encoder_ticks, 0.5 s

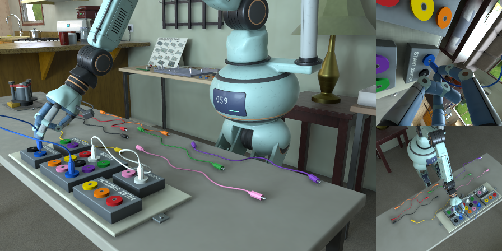R joints 12 52 91 -18 -15 18, 668 -141 795, 66 -9 -74, 73 -14 67, 14, tips 0 28 102, 9 0 144, -9 1 143. Torso joints 271. Base. Camera 977 730 1068, -67 -68 -28, -71 70 -1
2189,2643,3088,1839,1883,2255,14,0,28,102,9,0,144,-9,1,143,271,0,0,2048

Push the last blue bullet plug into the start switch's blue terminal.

2189,2660,3081,1850,1874,2243,0,0,28,101,-3,0,139,4,-1,137,271,0,0,2048
